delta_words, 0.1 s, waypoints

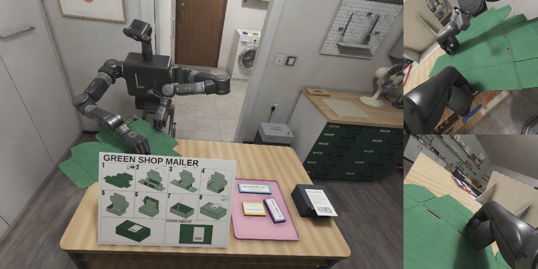R -190 691 706, 43 86 -26, 74 -50 -44, 0, tips 21 44 80, 17 50 125, 6 44 74, -10 40 66, -22 39 59. L -186 705 945, -9 100 0, 19 2 98, 0, tips 21 -44 81, 17 -49 125, 6 -44 74, -10 -40 67, -22 -38 59. Base. Camera 1564, 6 61 79, 99 -10 0

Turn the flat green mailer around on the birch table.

R left 1 down 4 tipaway 0t500499500i500497499m500500500r500500500l500500500 L left 23 near 2t499500500i498495501m500500500r500500501l500500500 B500500500
